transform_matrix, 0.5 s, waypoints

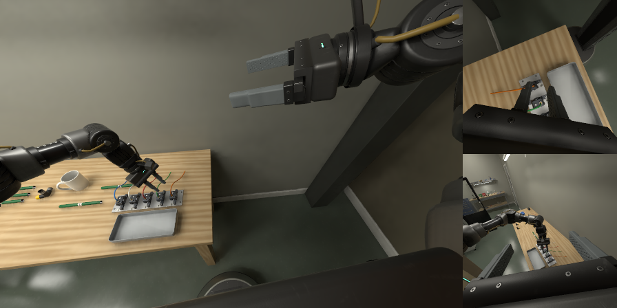R 388 -81 1526, 41 86 -29, 91 -41 7, 110. L 536 240 1046, -13 -38 -92, -79 59 -13, 30. Base. Head -9 47. Camera 130 -12 1629, 68 -11 -73, -16 -99 0
right matrix: 0.059 0.909 0.412 0.388 0.294 -0.410 0.863 -0.081 0.954 0.071 -0.292 1.526; gripper: 0.110
left matrix: -0.593 -0.794 -0.134 0.536 -0.709 0.594 -0.381 0.240 0.381 -0.131 -0.915 1.046; gripper: 0.030
base: 0.000 0.000 0.000
head: -0.160 0.814

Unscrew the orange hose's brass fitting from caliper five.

right matrix: 0.058 0.910 0.411 0.388 0.294 -0.409 0.864 -0.081 0.954 0.070 -0.291 1.526
left matrix: -0.859 -0.512 0.002 0.547 -0.512 0.859 -0.005 0.220 0.000 -0.005 -1.000 0.980
